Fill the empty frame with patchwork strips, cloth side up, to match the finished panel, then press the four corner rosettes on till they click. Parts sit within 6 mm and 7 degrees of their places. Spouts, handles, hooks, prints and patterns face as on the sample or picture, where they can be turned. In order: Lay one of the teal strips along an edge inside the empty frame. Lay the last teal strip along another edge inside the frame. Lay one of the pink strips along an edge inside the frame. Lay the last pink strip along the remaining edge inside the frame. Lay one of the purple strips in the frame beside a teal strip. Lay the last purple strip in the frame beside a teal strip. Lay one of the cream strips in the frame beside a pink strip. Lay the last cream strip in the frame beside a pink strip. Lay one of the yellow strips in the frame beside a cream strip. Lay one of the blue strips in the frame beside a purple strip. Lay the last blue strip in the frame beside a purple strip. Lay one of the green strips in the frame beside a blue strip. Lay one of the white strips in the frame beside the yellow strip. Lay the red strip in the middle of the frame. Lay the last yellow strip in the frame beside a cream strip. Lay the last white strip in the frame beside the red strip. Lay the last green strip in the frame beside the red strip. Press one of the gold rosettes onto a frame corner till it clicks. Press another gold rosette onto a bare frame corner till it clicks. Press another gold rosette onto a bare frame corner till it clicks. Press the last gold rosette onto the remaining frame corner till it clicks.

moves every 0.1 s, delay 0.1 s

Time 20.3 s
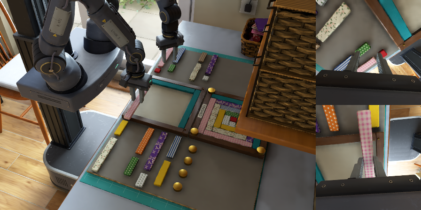C545 R483729488500600499407500537024e443603479 L515729552500600500405500468040e486605586

R506499536 L496500534500520500500
R504500525 L497500533500520500500
R502500514 L497499532500520499500
R501499506 L497499529501520499500
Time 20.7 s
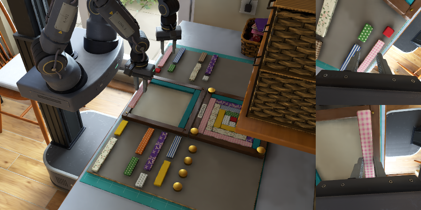C545 R485729499500600499407500536024e445603486 L514729564500600499400500494040e483605594

L497499525501520500500
L497499520501520500500
L498499514500519500500
L498500509500515500500
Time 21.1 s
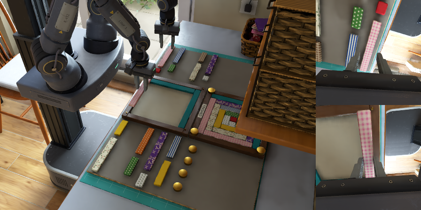C545 R485729500500600500407500536024e446604487 L513729575500600500404500527040e479604602

L499500505500511500500
L499499502500506500500
hold
hold
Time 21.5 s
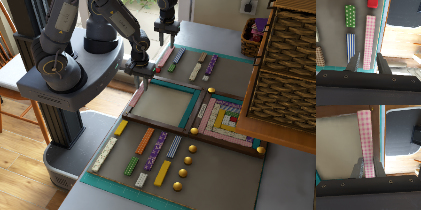C545 R485729500500600500407500536024e446604487 L512729576500600500407500536040e479604603

hold
R499502499 L499502500
R499504498499500500500 L499507500
R499508497498500501500 L499512500
R500511497497500501500 L499515499
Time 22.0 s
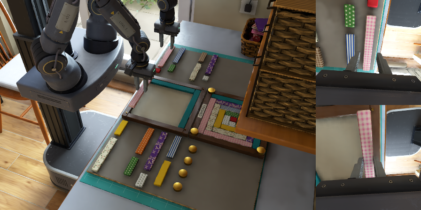C545 R485731499499600498407500536024e447605488 L512732577500600500407500536040e481606602

R500512496497501501500 L499517499
R500509497 L499517499
R499509499499500500500 L499516499
R499510500499500500500 L499513499
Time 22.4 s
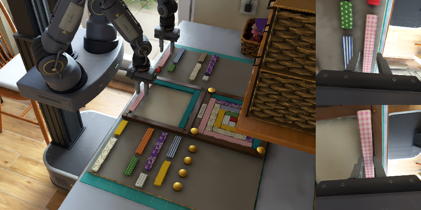C545 R486735498498600495407500537024e452607491 L512739576500600500407500536040e489609599

R500508502 L499509500
R501504504 L499506500
R500502503501500499500
R498502501503500499500
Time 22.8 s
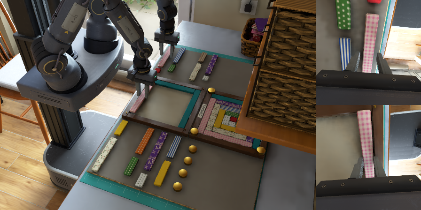C545 R486738499498600495407500537024e454609493 L512742576500600500407500536040e492611598

R498503501504500499500
R498503500503499499500
R497502500502499499500
R496500500 L499500500
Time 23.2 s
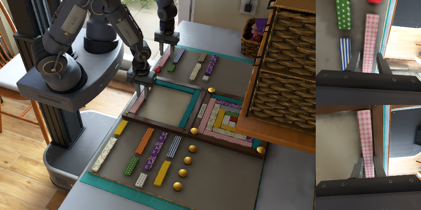C545 R485739499500600500407500537024e454609490 L512742576500600500407500536040e491611598

R497499500
hold
hold
R498500500500500500516 L499499500500501500460
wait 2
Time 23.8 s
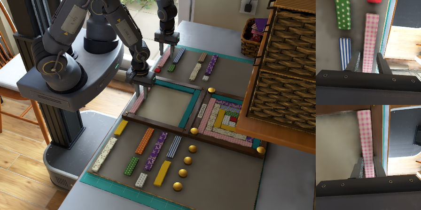C545 R485739499500600500407500536024e454609490 L512743576500600500407500537040e492611598

hold
hold
hold
R500499499 L499499499500499499500
R500496496 L498496496500497499500
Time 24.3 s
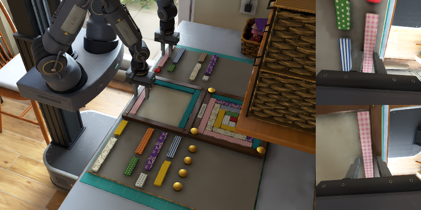C545 R485739499500600500407500536040e454609490 L512742576500600500407500537024e492611597

R500492491 L497492492500493500500
R500486482 L495484484500488500500
R501480472 L494476474500483500500
R503479460 L491473463500481500500
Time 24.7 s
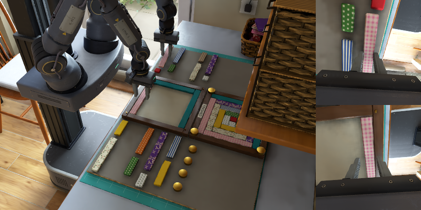C545 R486735494500600500407500536040e449606483 L511738571500600500403501524024e487607595

R504482452 L489475455500480500500
R505489447 L488483449500480500500
R505495446 L488490447500480501500
R505498446 L487496447500480501500
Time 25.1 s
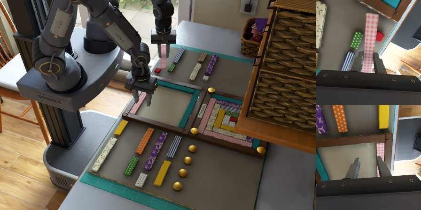C545 R488729473500600500407500536040e444605470 L507729552501600500400501495024e483604584

R504499446 L487499448499480500500
R504500445 L487500446499480500500
R504500446 L488499447499480500500
R505499446 L488499446500480500500
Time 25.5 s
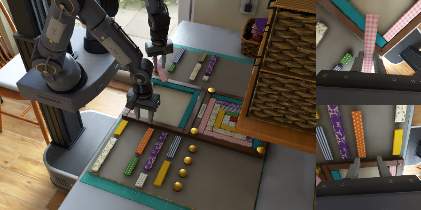C545 R490729453500600500407500536040e443607461 L503729532500600500405500469024e483605571

R505499448 L488499448500480500500
R505499449 L487500448499480500500
R504499452 L487500448499481500500
R503499459 L487499446499480500500
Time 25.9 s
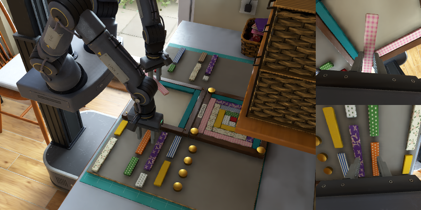C545 R493729427500600500407500536040e444614449 L497729506500600500420500440024e479609549

R503499469 L488499447499480500500
R502499481 L488499450499480500500
R501499491 L490499454500480500500
R500499497 L492499463500481500500
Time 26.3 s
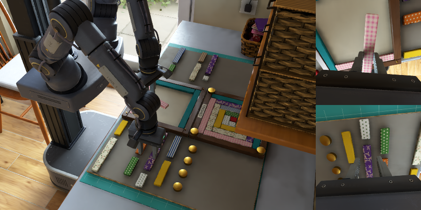C545 R494729415500600500407500536040e444617446 L492729483500600500441500419024e473615534

L493499474499482500500
L495499484499486500500
L498499492499492500500
hold
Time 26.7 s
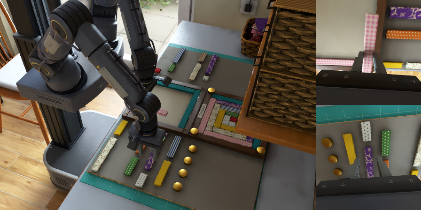C545 R494729415500600500407500536040e445617445 L490728473500600500462500408024e469619528

L499500500500499500500
hold
hold
L501499501
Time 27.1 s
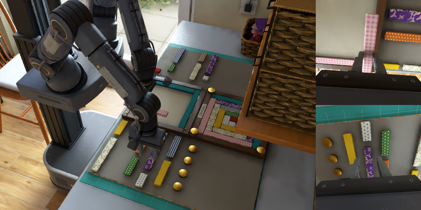C545 R494729415500600500407500536040e445617445 L490729472500600500464500407024e469619528

L505502500
L510506499500500501500
L518510497501500503500
L522511496501500503500
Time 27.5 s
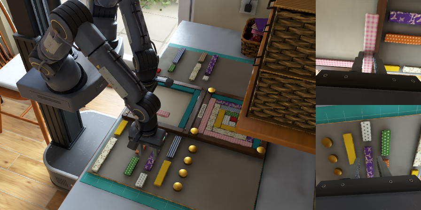C545 R494729415500600500407500536040e445617445 L493731471499600501463500407024e473622527

L519511496501500503500
L512509498
L507509499
L503509500
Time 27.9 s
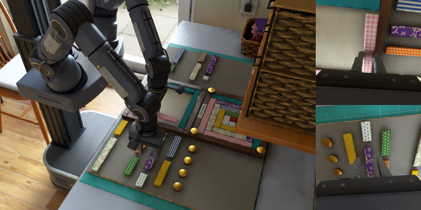C545 R494729415500600500407500536040e444617446 L500735470495600502463500407024e478628525

L502506500
L503502499
L502501499499500498500
L500502500499500497500
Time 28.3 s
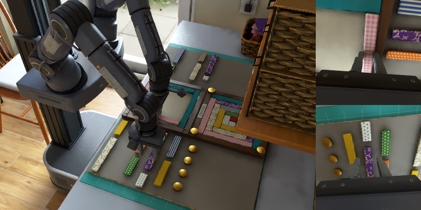C545 R494729415500600500407500536040e444617446 L502738469495600502463500407024e478629524

L499503500499500496500
L499502499498500497500
L498501499
L498499499
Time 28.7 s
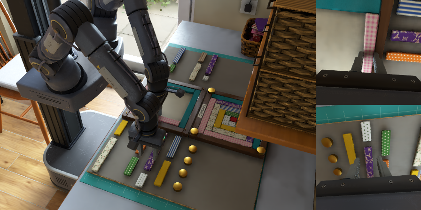C545 R494729415500600500407500536040e445617445 L501739469500600500464500407024e477629523

hold
L498499500500500500500
hold
hold
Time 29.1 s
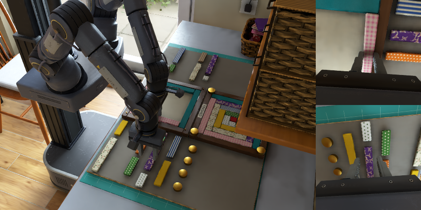C545 R494729415500600500407500536040e445617446 L501739468500600500463500407024e476629523

L499499500499500500516
hold
hold
hold
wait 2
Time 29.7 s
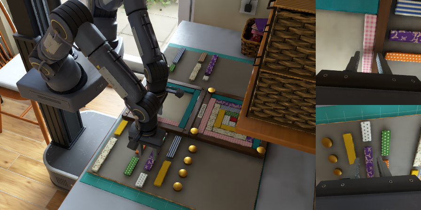C545 R494729415500600500407500536040e444617445 L501739468500600500463500407040e476629523

R500499502
R501499505 L501497504500503500500
R503499510 L505492509500507500500
R507498520 L511485518500512500500
R510498528 L518480526500517500500
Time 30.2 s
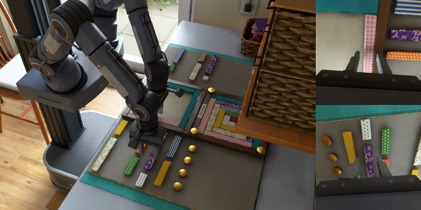C545 R495729417500600500407500537040e445616447 L503737470500600500457500410040e478626526

R511498532 L525479535500519500500
R511499530 L529482542500520500500
R507499521 L530489545500520500500
R504499513 L532494546501520499500
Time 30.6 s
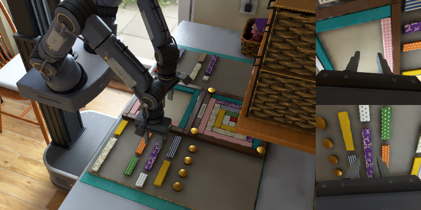C545 R500728430500600500407500536040e448615453 L513729486500600499433500426040e486619541

L531498545501519500500
L531499545500520500500
L533500547500520500500
L532500545500520500500
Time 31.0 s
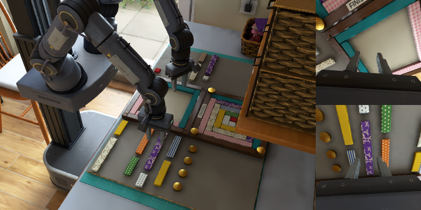C545 R500728431500600500407500536040e448615453 L527728505500600500414500449040e495618556

L531499545500520500500
L531499545501520499500
L531499545501520499500
L532499545500520500500
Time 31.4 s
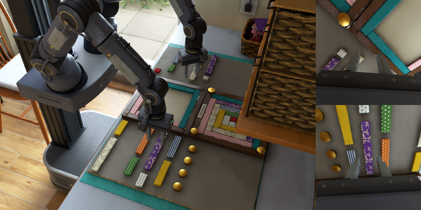C545 R500728432500600500407500536040e448615453 L541728524500600500403500476040e501619570

L532500545500519500500
L532500546500520500500
L531499544500520499500
L529499541500520499500
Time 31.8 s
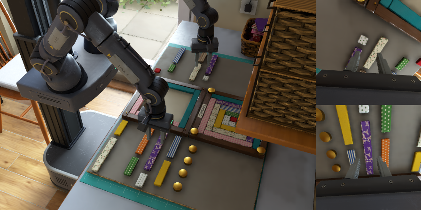C545 R500728432500600500407500536040e448615453 L555729544500600500400500505040e505622583

L525499536500519500500
L520499528500518500500
L512499518500514500500
L505500510501509500500
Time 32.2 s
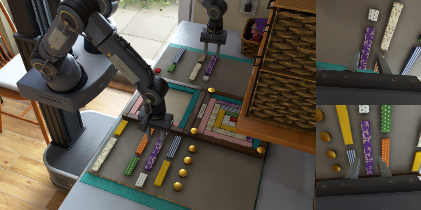C545 R500728432500600500407500536040e448615453 L565728558500600499405500532040e508626591

hold
L500499500500501499500
hold
L499499500
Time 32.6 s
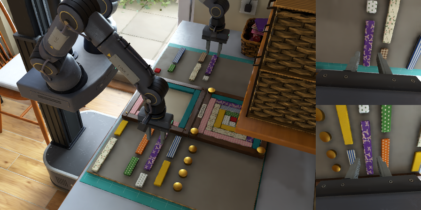C545 R500728432500600500407500536040e448615453 L566728559500600500407500537040e508626591

R499501500
R499505500
R499509500
R499514500
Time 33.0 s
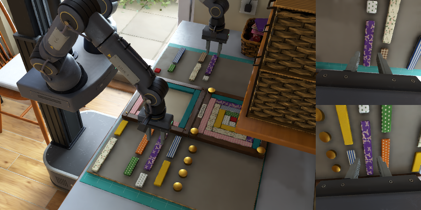C545 R500730431500600500407500536040e449616453 L566729559500600500407500537040e508626591

R500517500
R500518500
R499517500
R499515500
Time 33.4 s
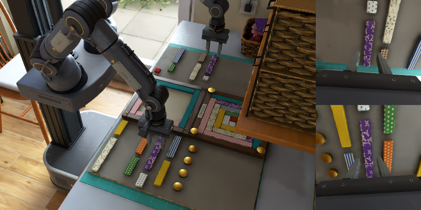C545 R501737431500600500407500536040e453620451 L566729559500600500407500537040e508626591

R499512500
R499508500
R499505500
hold
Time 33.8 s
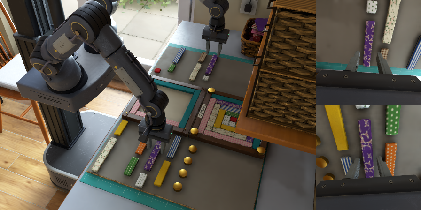C545 R500742431500600500407500536040e455622451 L566729559500600500407500537040e508626591

hold
R499499500500501500460
hold
hold
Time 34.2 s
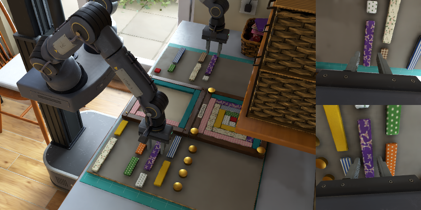C545 R500742431500600500407500537031e456622451 L566729559500600500407500537040e508626591

hold
hold
R500497501
R500495501
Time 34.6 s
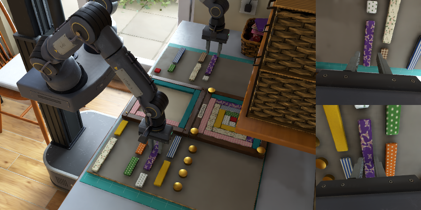C545 R500742431500600500407500537024e455622451 L566729559500600500407500537040e508626591

R501488504
R503480509
R509475519
R516474531
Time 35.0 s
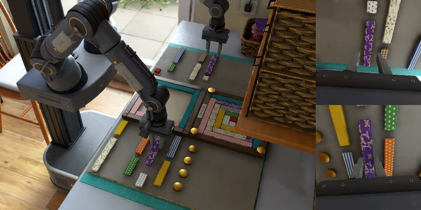C545 R502735435500600500407500537024e453618454 L566728559500600500407500537040e508626591

R521479541
R524486547
R526493550
R527498551
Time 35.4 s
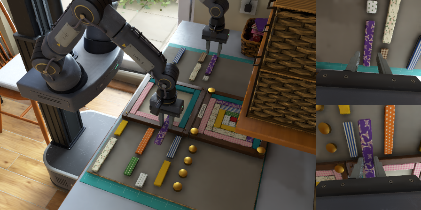C545 R513729455500600500407500537024e457615466 L566729559500600500407500537040e508626591

R526500551
R525499549
R524499545
R521499540
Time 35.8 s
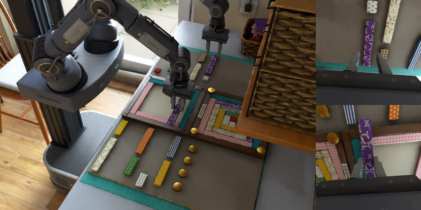C545 R524729476499600500407500537024e464619478 L566729559500600500407500537040e508626591

R514500528500499499500
R508499518
R503499508
hold
